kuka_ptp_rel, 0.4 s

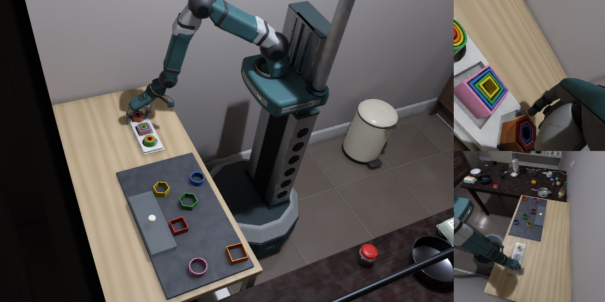R joints 20 54 114 -29 -24, 558 -178 832, 2 -26 -96, 100 -2 2, 46, tips 15 5 124, 15 89 126, 7 43 73. Torso joints 721. Base. Camera 1026 1269 2287, -37 -57 -73, -89 43 12

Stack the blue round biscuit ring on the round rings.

PTP_REL {A1 -0.58, A2 -4.67, A3 2.88, A4 1.76, A5 0.05}
GRIP(45.9)
SET_index({index_x -0.1, index_y -1.9, index_z 0.1})
